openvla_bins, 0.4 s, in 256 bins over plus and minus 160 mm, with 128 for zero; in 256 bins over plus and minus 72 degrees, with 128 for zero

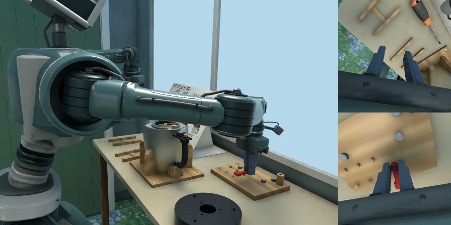R 260 185 907, -1 98 22, 31 21 -93, 15. L -167 -46 1241, -2 98 22, 89 11 -44, 34. Base. Camera 1207, 1 -98 -21

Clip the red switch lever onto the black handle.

78 77 121 129 77 116 0 128 128 128 128 128 128 80 128 128 128
